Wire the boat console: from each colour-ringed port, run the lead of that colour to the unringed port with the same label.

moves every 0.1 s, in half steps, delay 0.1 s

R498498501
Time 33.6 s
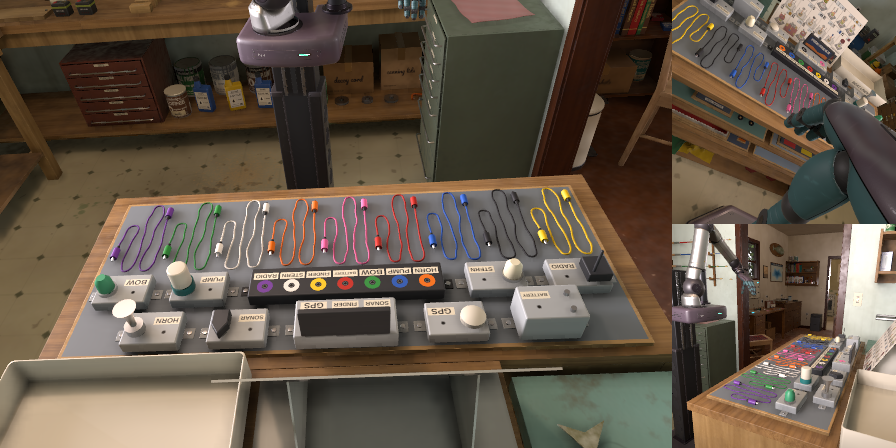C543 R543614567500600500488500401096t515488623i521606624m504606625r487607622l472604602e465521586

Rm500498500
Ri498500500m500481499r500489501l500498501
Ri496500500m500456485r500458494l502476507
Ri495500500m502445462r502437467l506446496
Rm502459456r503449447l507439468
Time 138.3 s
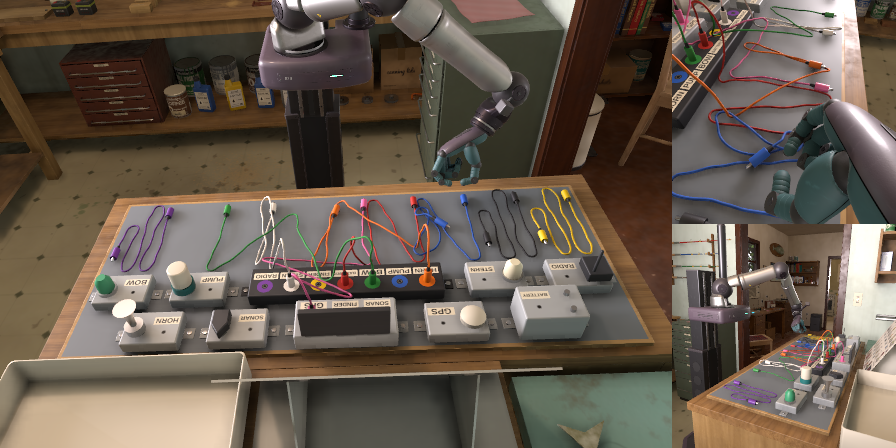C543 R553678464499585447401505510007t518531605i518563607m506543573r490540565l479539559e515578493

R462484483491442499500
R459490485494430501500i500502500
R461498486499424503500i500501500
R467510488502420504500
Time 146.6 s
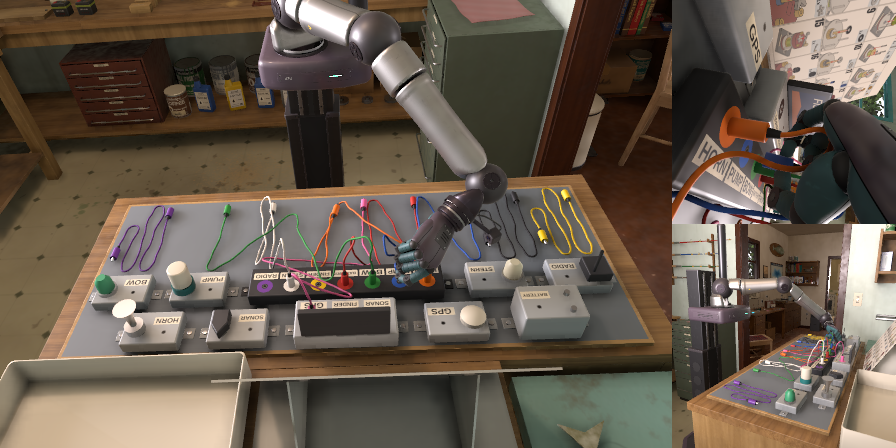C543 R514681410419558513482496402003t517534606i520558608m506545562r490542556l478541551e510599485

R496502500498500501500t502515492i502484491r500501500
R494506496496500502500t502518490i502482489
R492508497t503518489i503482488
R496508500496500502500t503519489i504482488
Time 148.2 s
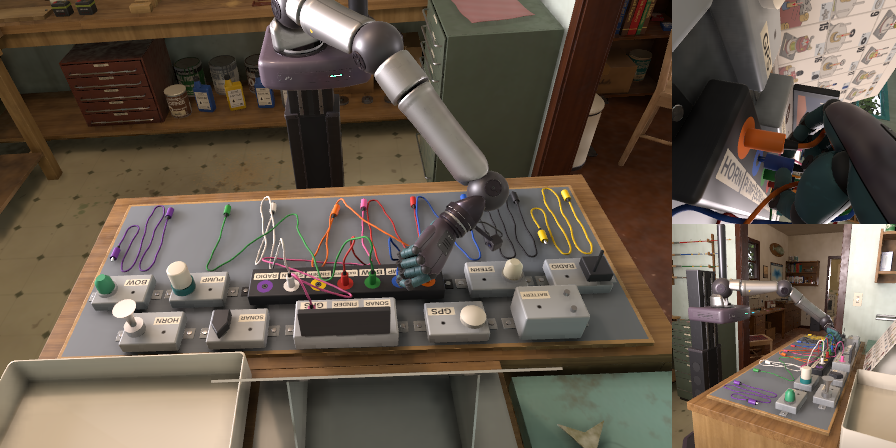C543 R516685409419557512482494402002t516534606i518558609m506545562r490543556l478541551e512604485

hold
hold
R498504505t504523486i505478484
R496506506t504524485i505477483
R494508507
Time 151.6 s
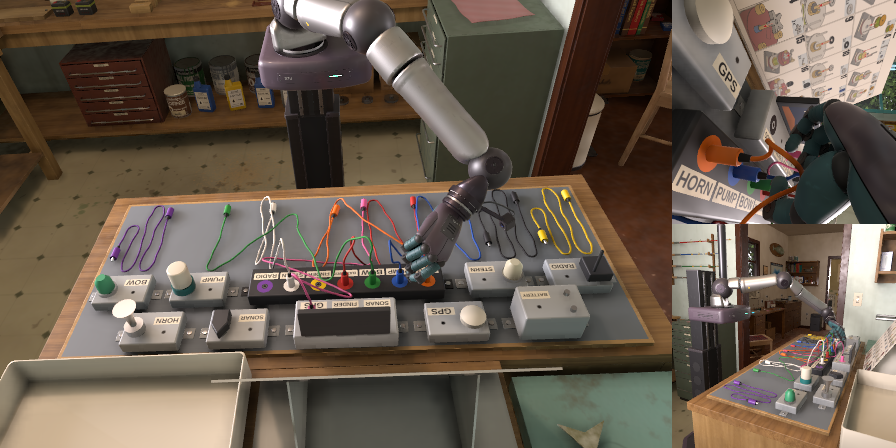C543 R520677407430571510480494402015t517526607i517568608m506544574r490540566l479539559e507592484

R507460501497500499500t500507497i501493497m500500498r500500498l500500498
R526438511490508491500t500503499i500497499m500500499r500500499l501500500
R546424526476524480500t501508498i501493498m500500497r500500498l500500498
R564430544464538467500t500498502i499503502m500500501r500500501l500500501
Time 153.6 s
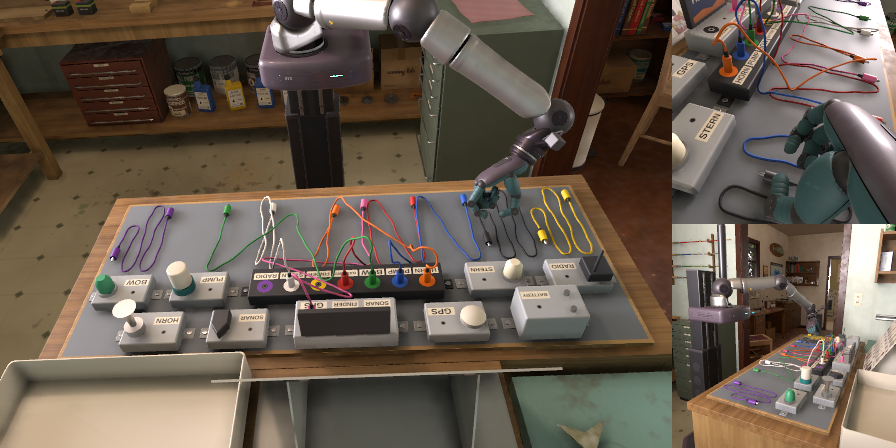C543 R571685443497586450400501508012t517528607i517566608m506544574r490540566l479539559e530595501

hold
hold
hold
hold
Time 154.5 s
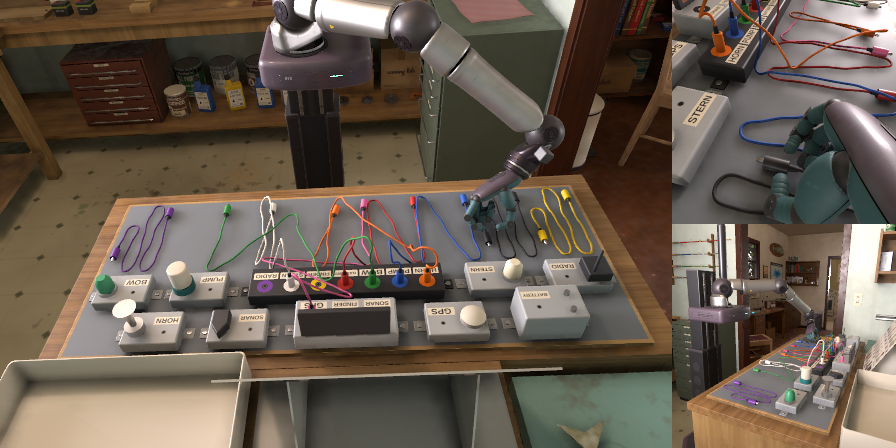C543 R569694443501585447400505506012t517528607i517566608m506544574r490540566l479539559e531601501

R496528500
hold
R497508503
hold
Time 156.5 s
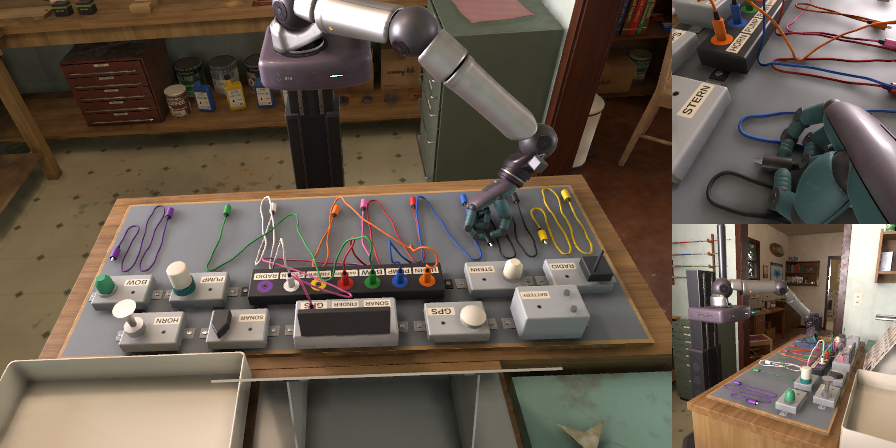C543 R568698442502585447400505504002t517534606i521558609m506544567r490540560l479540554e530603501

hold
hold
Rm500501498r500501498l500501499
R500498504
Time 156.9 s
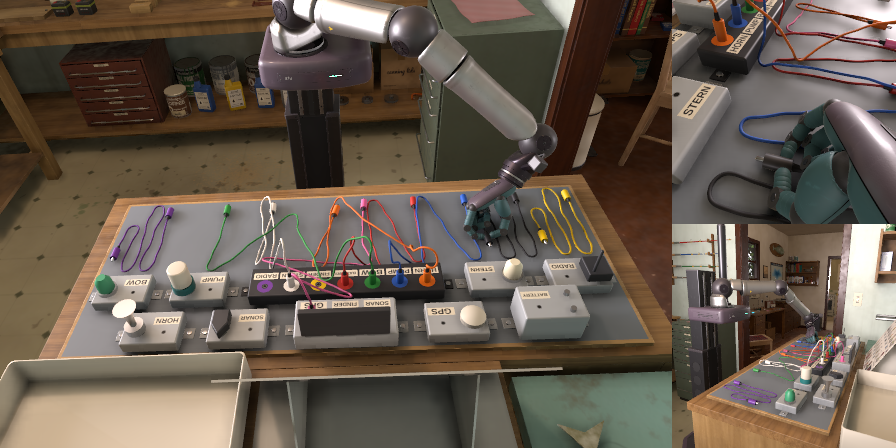C543 R568698442502585447400505504002t517534606i519558608m506544564r490541558l478541552e530603501

R496474500501498502500
R488444492504496505500t502514493r500502499
R465408474513482514500e475422482
R440388451523468527500t501510495i502489494e460406478
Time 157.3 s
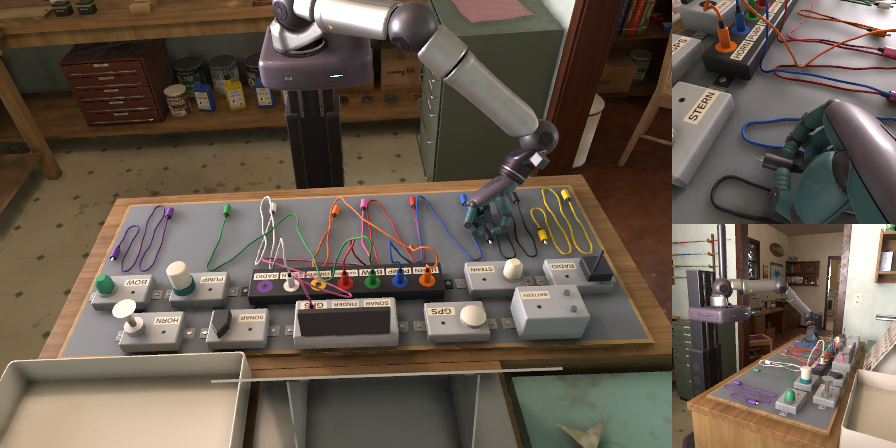C543 R568694441502585448400504503003t517534606i519558609m506545562r490543556l478542551e530601500

R417386433530452539500t501509496i501490495
R405398421533442547500t502510495i502489494
R401412416534434549500t502512494i503488493
R401426416532430549500t502513493i503487492
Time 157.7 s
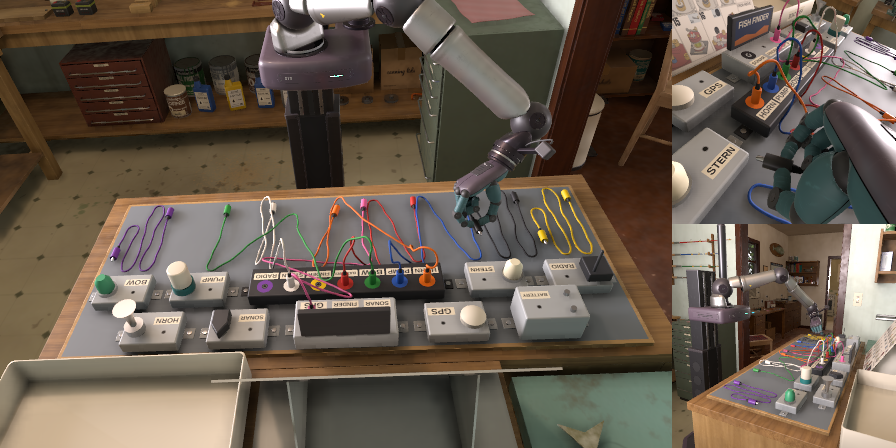C543 R556677431496592462404485476003t517534607i519557609m506545562r490543556l478542551e522585496

R403436420529426548500t502514492i501486491
R406446423527426549500
R411454425523424549500i503486491
R414462426520424548500
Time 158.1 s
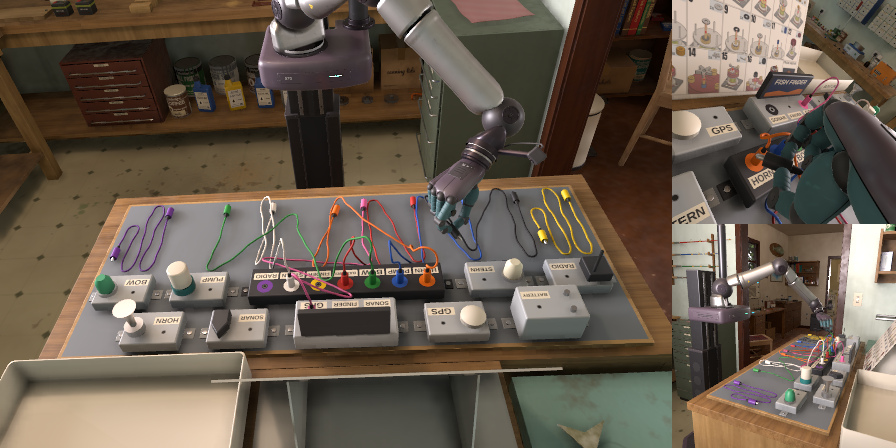C543 R540668419483595473428470438002t518534606i518557609m506545562r490543556l478542551e511573493

R418468430518422549500
R422474433516422548500
R426480438514422548500
R430488443512422549500
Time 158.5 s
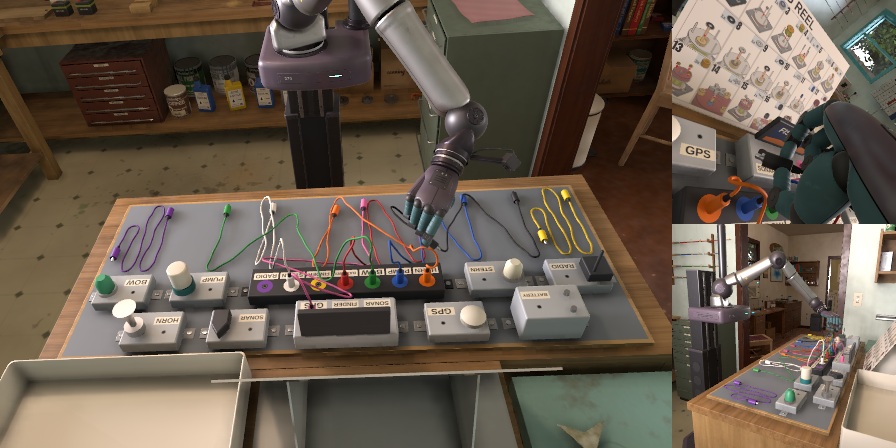C543 R527663407470591473469464412002t518534606i519557609m506545562r490543556l478542551e502565491

R433494446509424551500
R437500449507424551500
R443506453507424551500
R446512455505426552500
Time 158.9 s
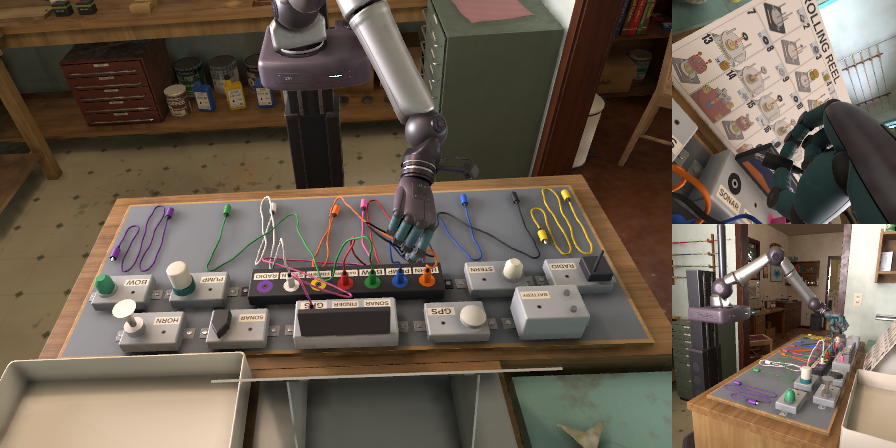C543 R516661397459583463518467407002t518534606i519557609m506545562r490543556l478542551e495561491

R450522458503426553500
R453534461501428554500
R457556466501430554500
R463572470500436552500
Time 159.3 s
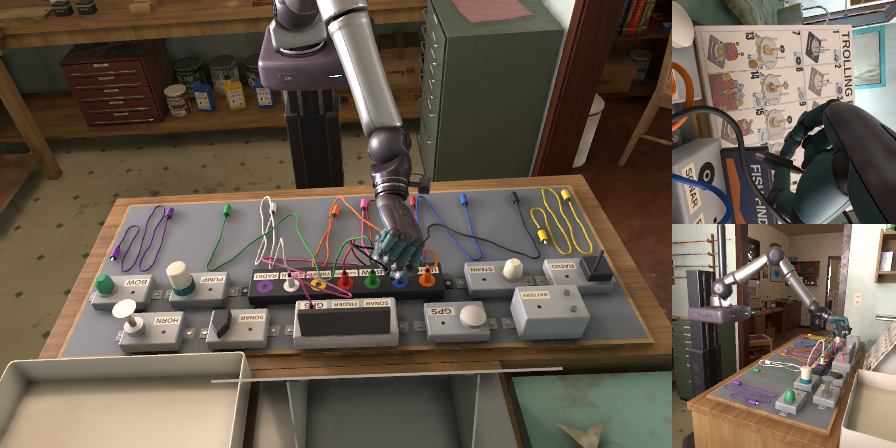C543 R508665389454571446561482423002t518534606i519557609m506545562r490543556l478542551e489562489

R471582478499454538500
R483574486499472522500
R491552495t501513494i501487492
Rt501508496i501491495l500500499
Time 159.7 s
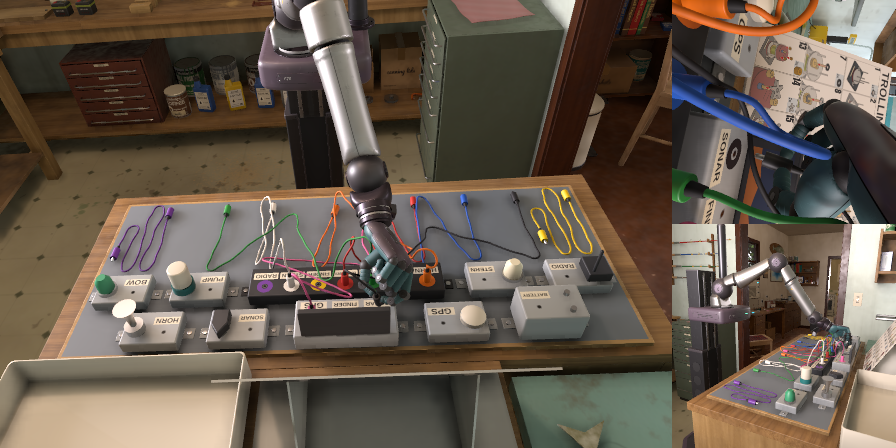C543 R504677385455561435580497441002t518534606i520557609m506545562r490543556l478542551e484571482

Rt501507497i499492496
Ri495493496
hold
R498498501
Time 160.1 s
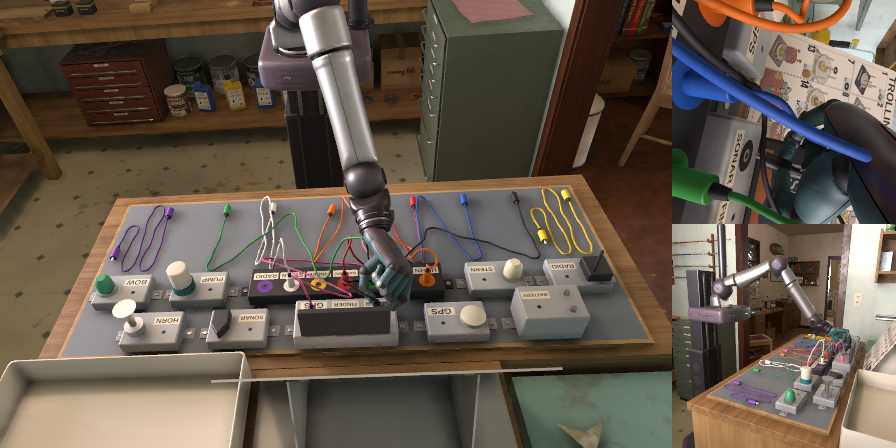C543 R504679385455561435581497442003t517533607i519557609m506545562r490543556l478542550e483574481

hold
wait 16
R496488502
R496480502
R496472502
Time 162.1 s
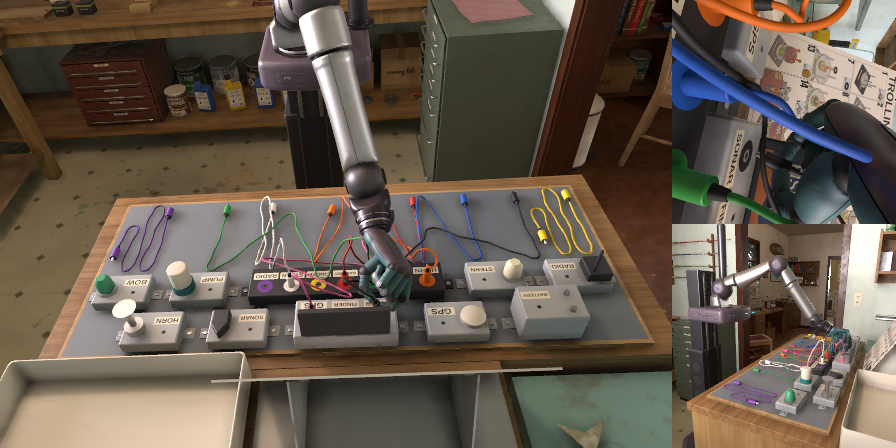C543 R504679385455561435581497442003t517533607i518557609m506545562r490543556l478542550e483574481

R499472503
R499480503
hold
hold
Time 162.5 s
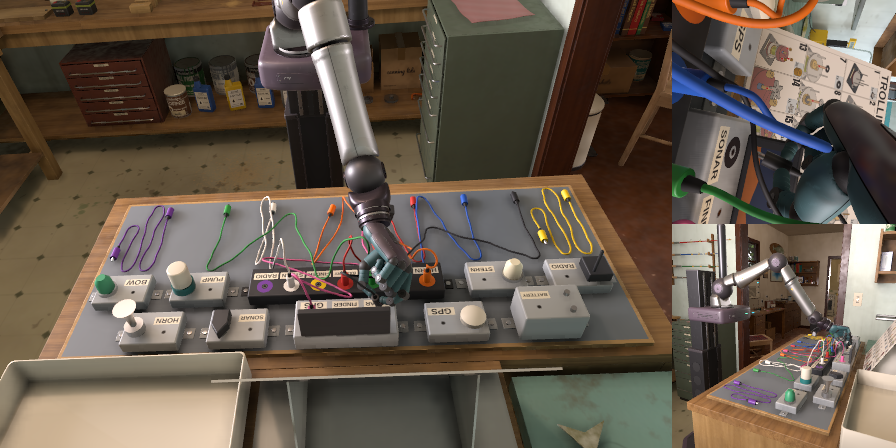C543 R504675385455561435581497442003t517533607i518557609m506545562r490543556l478542550e483571482

hold
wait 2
R496508502
R494518501t501510495i502490494
R490526498501500502500
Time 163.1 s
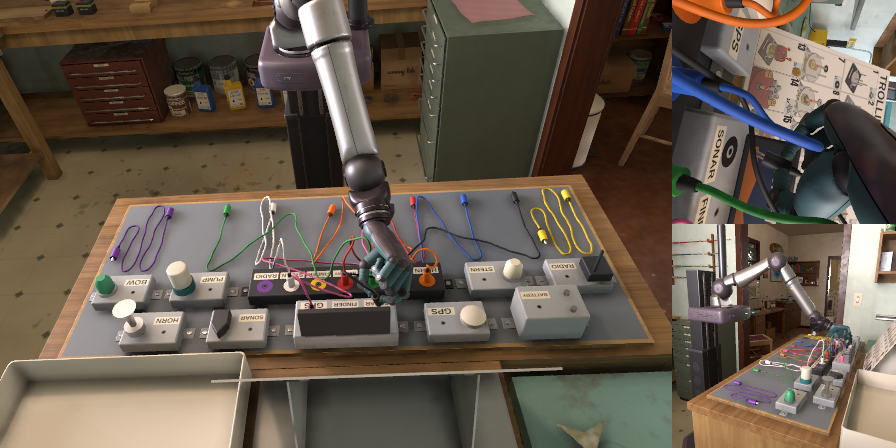C543 R504675385455561435581497442003t517533607i518557609m506545562r490543556l478542550e483570482

R490528498
R493522499
R496516500
R496510502
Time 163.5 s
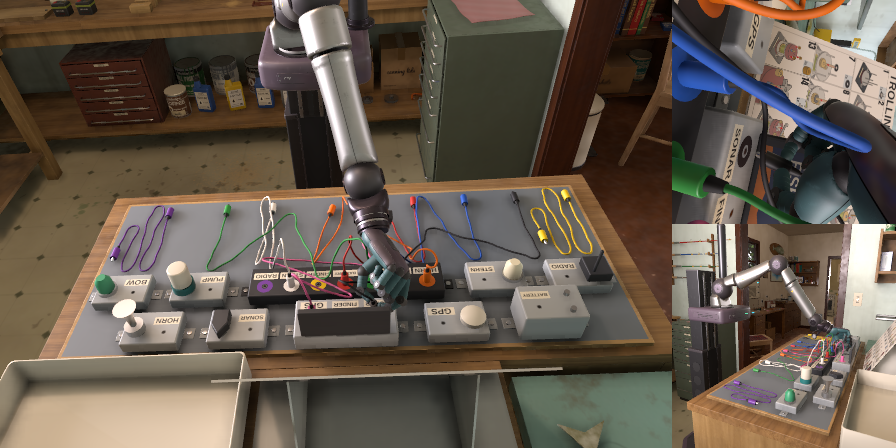C543 R503679384455561435581498442003t517533607i518557609m506545562r490543556l478542550e483574481

R496508502
R499508503
R499508503
R500506504
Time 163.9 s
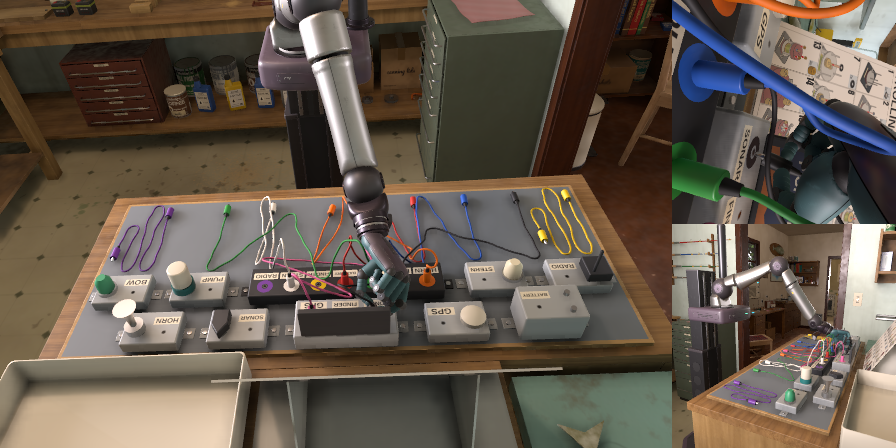C543 R503681384455561435581498442003t517533607i518557609m506545562r490543556l478542550e483575480

R503504507
R505502511
R508500514
R508500514t501511494i502489493
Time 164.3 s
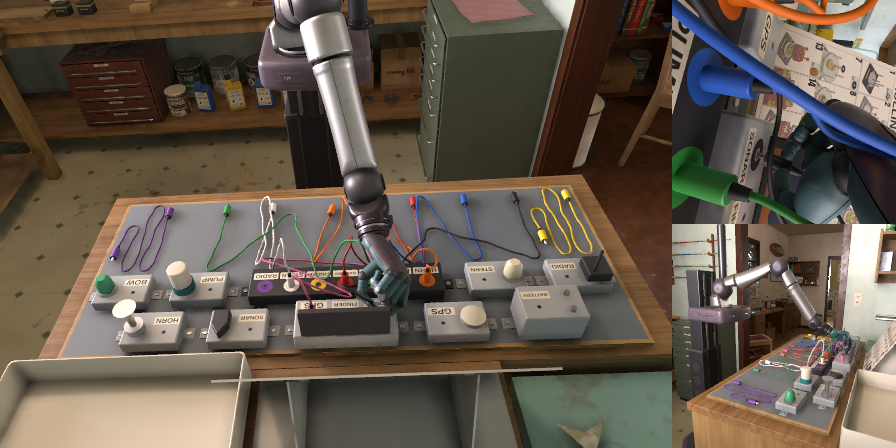C543 R503682385455561435581498442003t517533607i518557609m506545562r490543556l478542550e484576480

R508500514t502513493i503487492e500500500
R505500511t502515492i503485491
Rt503517491i504484490
Rt503518490i504482488
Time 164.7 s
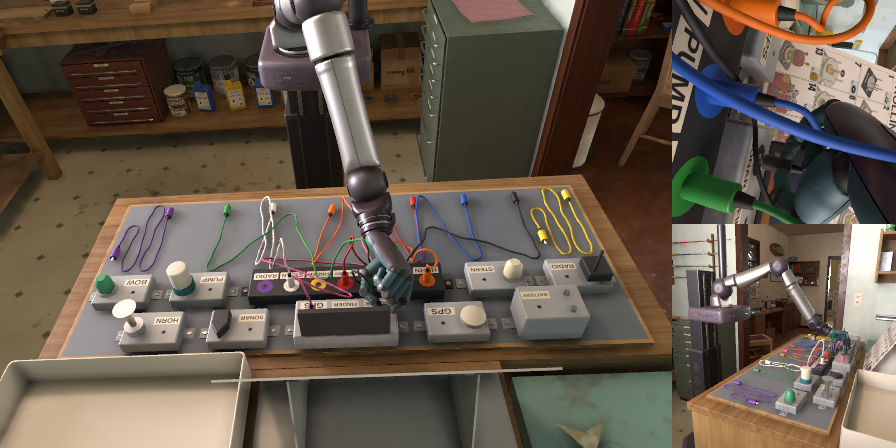C543 R505682386455561435581498442003t517534607i518557609m506545562r490543556l478542550e484576480

Rt503520488i504480486
hold
hold
Ri504480486
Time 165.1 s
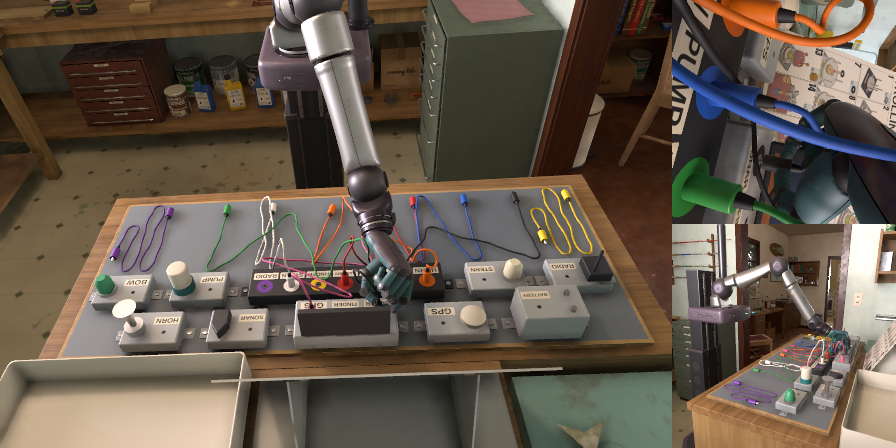C543 R505682386455561435581498442002t517534607i519558610m506545562r490543556l478542550e484575480

Rt504523485i505478483
R495502504t504524484i505476481
R495504504t504525483
R495506504
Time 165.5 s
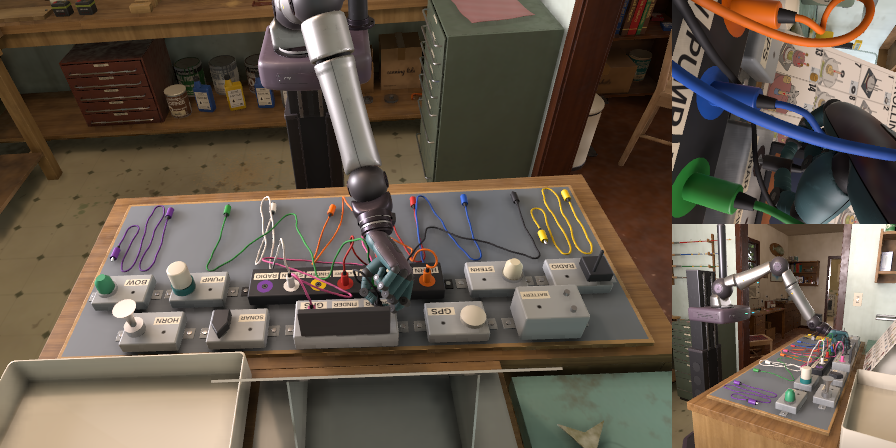C543 R505682386455561435581498442002t517534607i518558610m506545562r490543556l478542550e484576480

R493510505
R493514505
R493516505
R494518507
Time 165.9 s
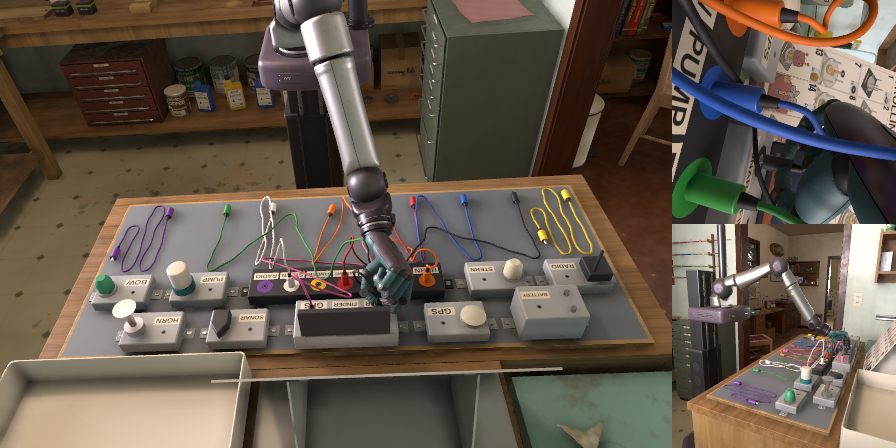C543 R505683386455561434581497442002t516534607i518558610m506545562r490543556l478542550e484576480

R494520507
R495520509
R495522509
R496524510
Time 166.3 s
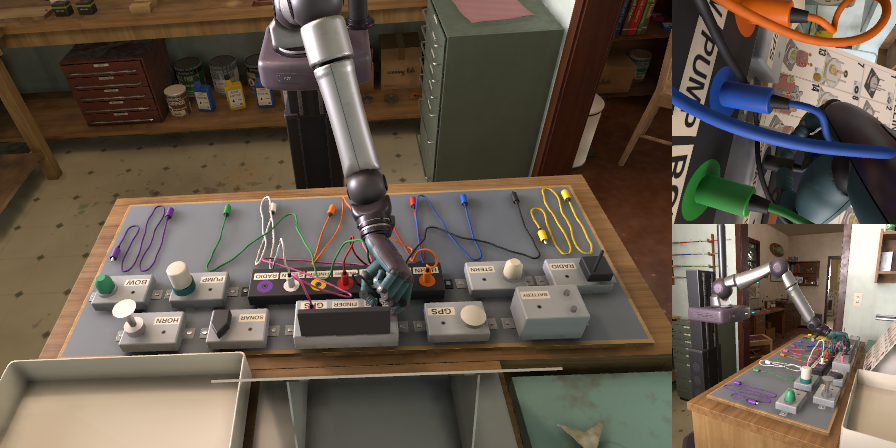C543 R505684386455561434581497442002t515535607i518558610m506545562r490543556l478542550e484577480

R496526510
R496526510
R498498501500500500500
R498498501
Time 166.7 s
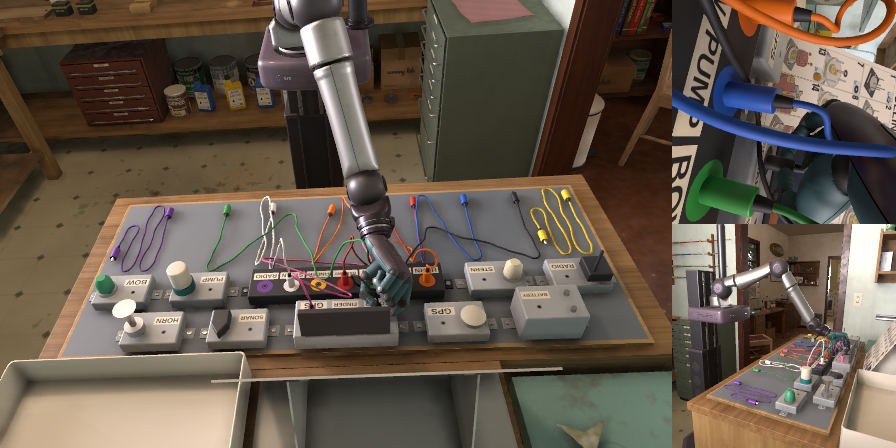C543 R505684386455560434581496442002t514535606i518558610m506545562r490543556l478542550e484578479

hold
Ri506475480
hold
hold
Rt506524484l500500501
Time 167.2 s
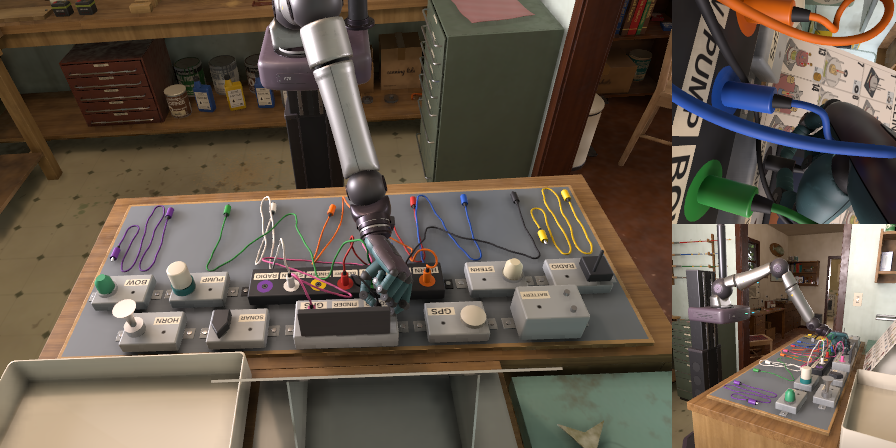C543 R505684386455561434581496442002t515535606i518558610m506545562r490543556l478541550e483578480

R498494505t505517490i504483487m500499504r499499502l501499502
R507480521502500499500t503498498i500505496m500500507r500497505l501498505
R515460541508500494500t500481503i497521500m500499510r500498506l501498507
R511430567524500481500t498478504i497524501r500499505
R491404586543500469500t498482504i497518502m500500505
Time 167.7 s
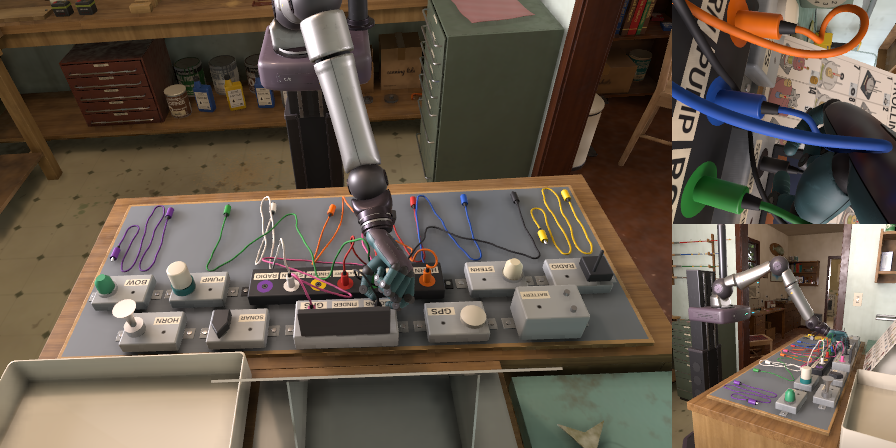C543 R506681390457563436581497442017t516525608i517570609m507544571r490541561l479539556e484575481

R456396595559500464500t499491500i499506500r500500502l500500502
R422400598566498466500i500499500r500500502
R395414597566496472500t500497499i500499500r500500502
R377426594563494480500r500500502
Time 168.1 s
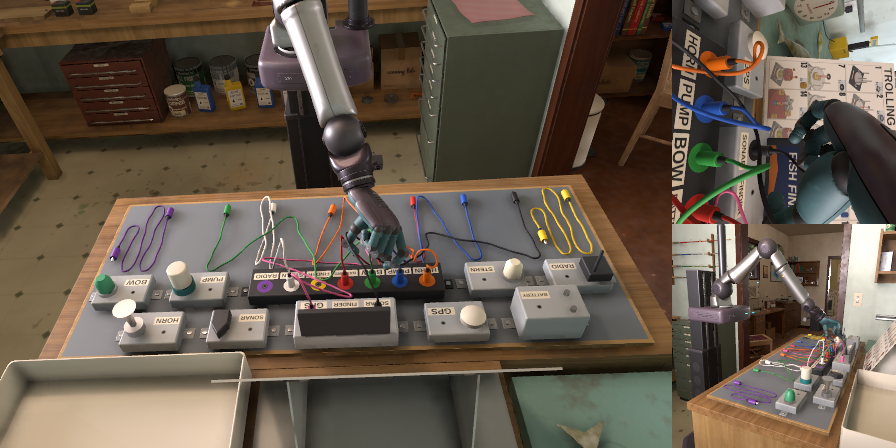C543 R501667405470586458581499441035t515513609i515581610m506544574r490541564l478539559e469555489

R365438592558494488500e391446566
R355446594550492496500t500491500r500499501
R354454592545490498500t500496500
R354470581544488501500t500501500
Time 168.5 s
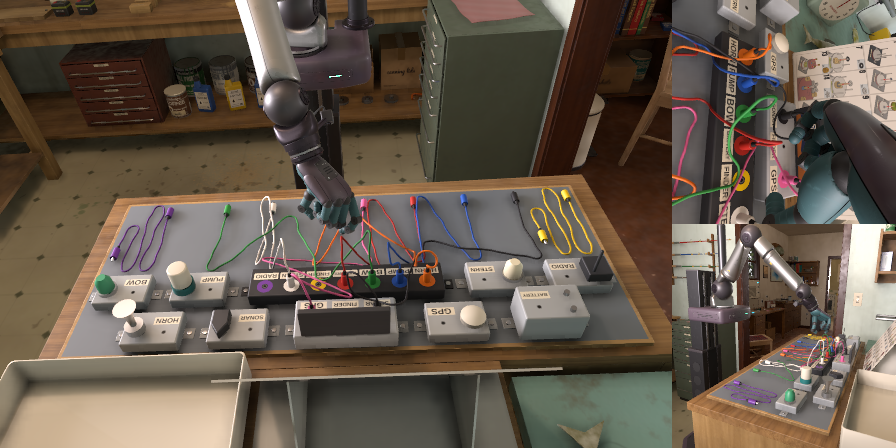C543 R481658420477596485583511446036t515511609i515581610m506544574r490540566l478539559e449545500

R351478579544488501500
R348484578543488499500t501507497i501494497
R346490578540490498500t502513497i502488497
R346496578539490494500t502512498i502489498
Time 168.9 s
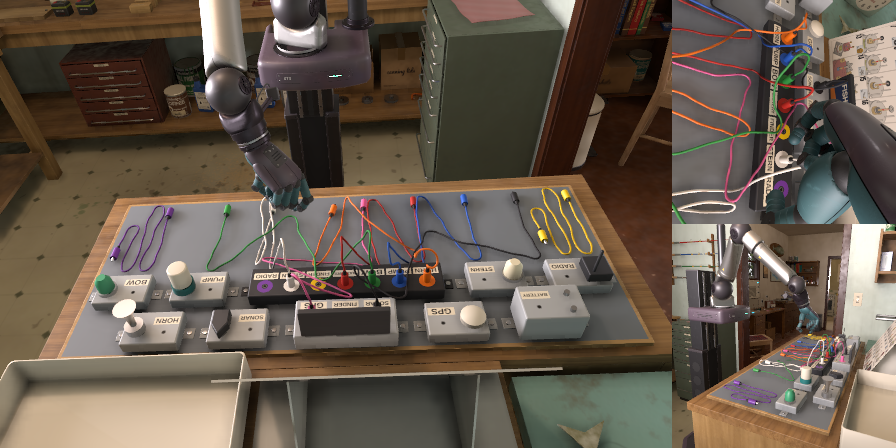C543 R458655433478597506587522456030t516516608i516577608m506544574r490540566l478539559e439542507

R346502576538488493500t501510499i501495500
R346508576537488491500i500496501
R347514574537486489500t499499499i500495498m500500499r500500499
R347522574534486488500t500496500i500497500m500499500r500501500
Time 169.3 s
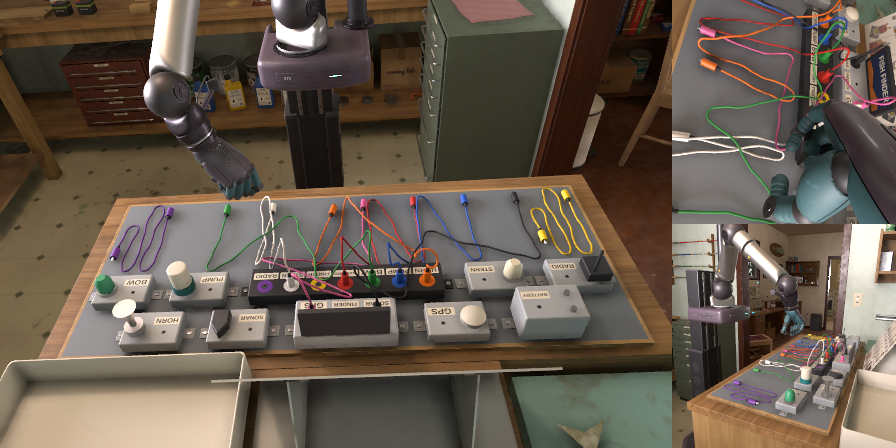C543 R434656446481595524590527466013t517528606i517568608m506544574r490540566l478539559e429546510

R350530572533484486500t501500500
R352538571531484485500t501506498i501493498m500500499r500500499l501500499
R354548571529484481500t500503500i500500501m500501500r500500501l501500500
R358558569526482480500i500502501
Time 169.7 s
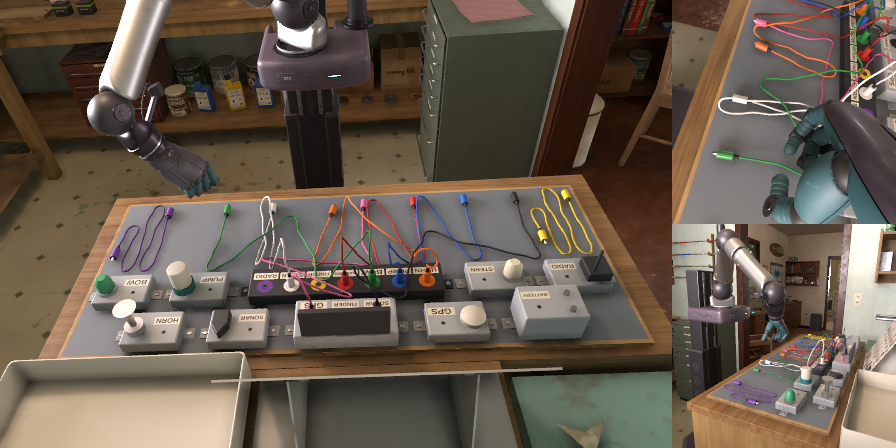C543 R410660458486591539595524479009t518529605i518562606m507543573r490540565l479539559e418556508

R365574566523480477500m500500501r500500501l500500501
R376588561520478476500
R394606552517480478500
R416616542513482479500
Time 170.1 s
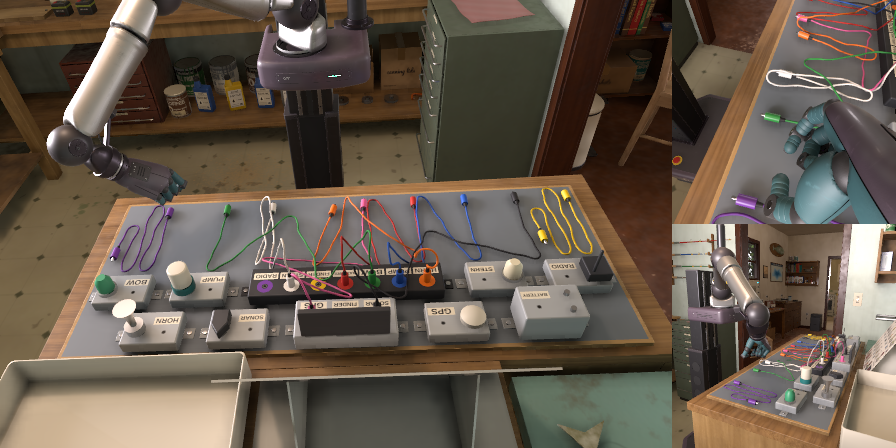C543 R389672468493587549599513492012t517528606i518566608m507544574r490540566l479539560e406576506

R449608528509486485500
R473590518
R491556508
hold
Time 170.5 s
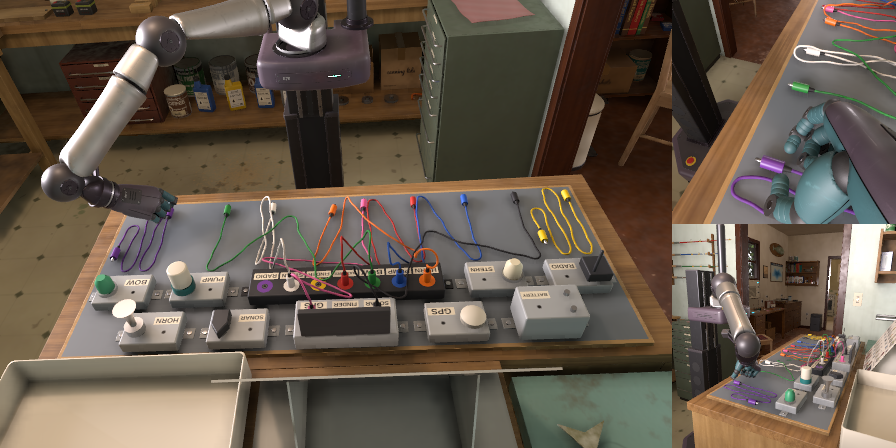C543 R380689473496585553600505499012t517528606i518566608m507544574r490540566l479539560e401600503

R501508502
hold
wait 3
R504498500
R505498502
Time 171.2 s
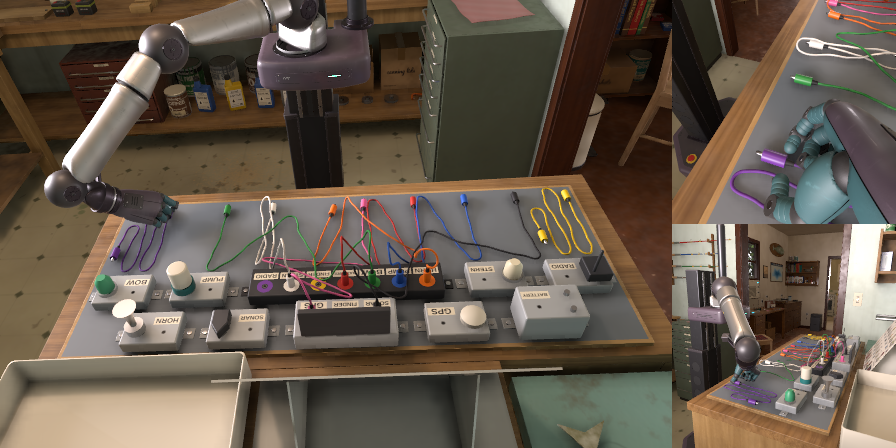C543 R380691473496585553600505500012t517528606i518566608m507544574r490540566l479539560e402604502

hold
R505498502
hold
hold
hold
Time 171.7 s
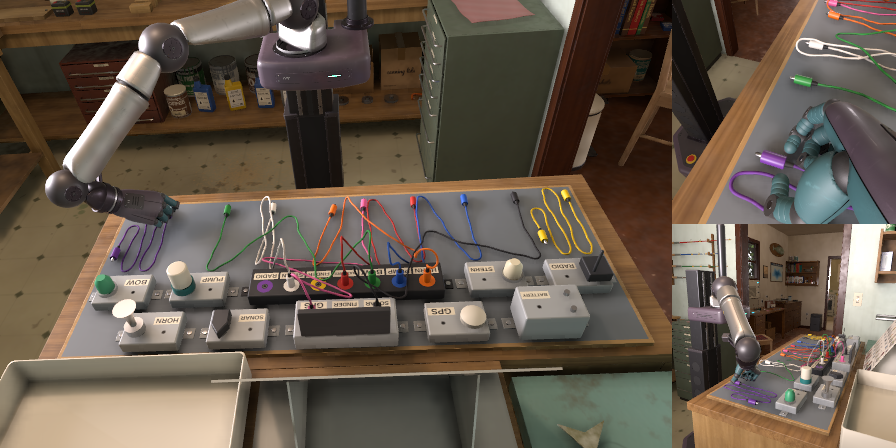C543 R380691473496585553600505499012t517528606i518566608m507544574r490540566l479539560e402604502

R513506510
R520516516500502500500
R522526517
R517530514
R510532509
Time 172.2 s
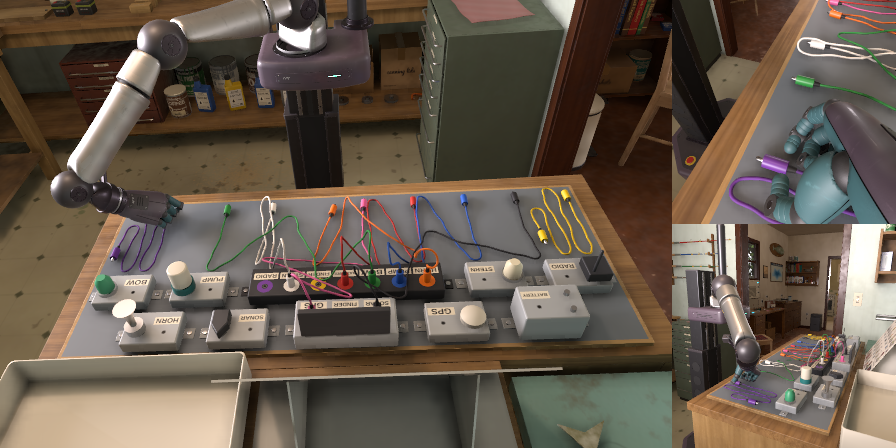C543 R382693474496585553600505499012t517528606i518566608m507544574r490540566l479539560e401602503

R507528506
R503520503
hold
hold
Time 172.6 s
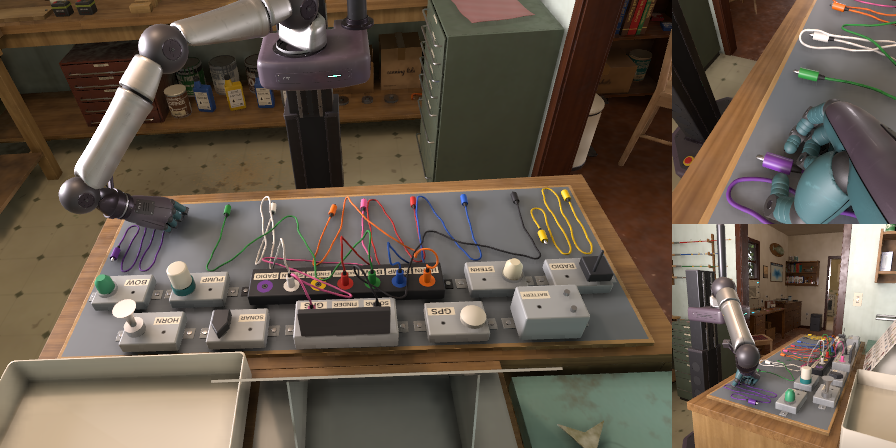C543 R384698475496585553600505499012t517528606i518566608m507544574r490540566l479539560e401605503

Rt500505500i500494499
hold
hold
R503500503t500499500i501495500
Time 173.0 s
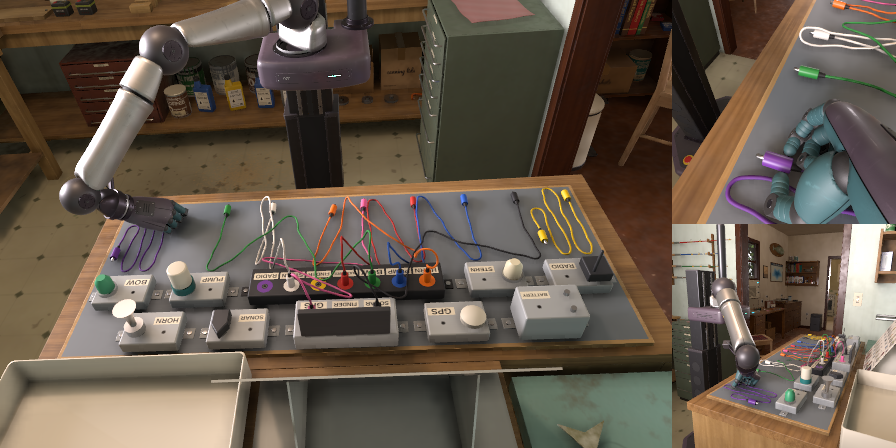C543 R383698475496585553600505499009t517529606i518562608m507544574r490540566l479539560e401605502

hold
Ri501495500
Ri500495500
Ri500495500
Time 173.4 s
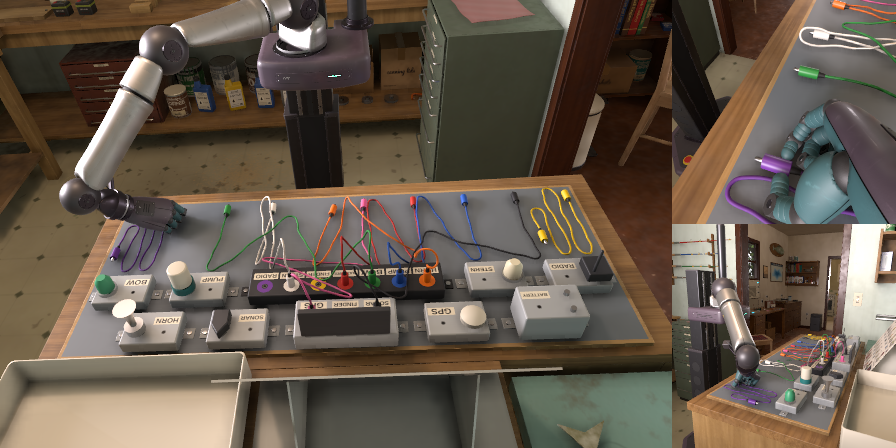C543 R384698475496585553600505499007t518528606i519557608m507544574r490540566l479539560e401605502

Rt500503499i500498499
Rt500509497i501494496m500500498r500500497l500500498
Rt501514495i502490493m500500497
Rt501514494i503488492m500500497r500500497l501500497
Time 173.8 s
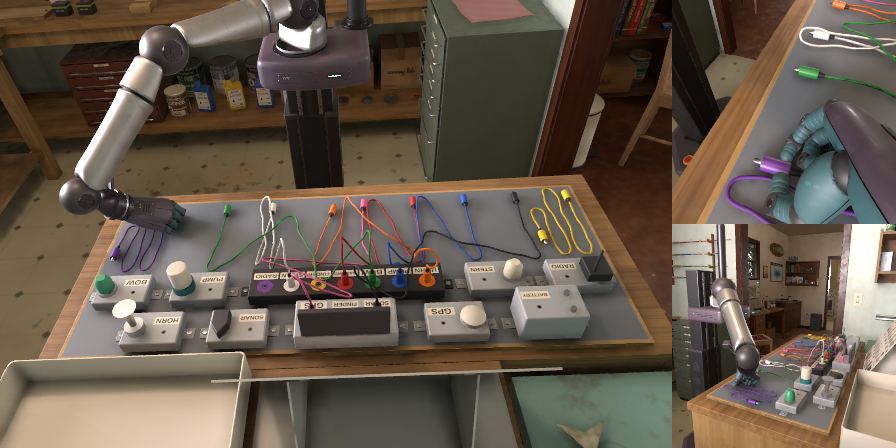C543 R383698475496585553600505499004t518530606i519555608m507544574r490540566l479539559e401605502

Rt501514493i502486491m500500497r500500497
Ri501485491m500500497r500500497l501501497
Rm500500497r500500497
Rm500500497r500500497l500500498
